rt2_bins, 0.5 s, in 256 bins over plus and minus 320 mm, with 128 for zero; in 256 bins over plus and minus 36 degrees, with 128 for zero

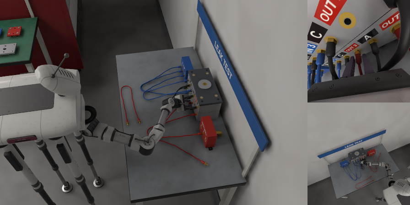R 920 228 46, 76 34 -56, -1 -84 -53, 23. Base. Camera 478 -1034 1621, 9 64 -76, 99 -17 -2

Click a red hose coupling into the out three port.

0 128 128 129 130 139 136 202 128 128 128
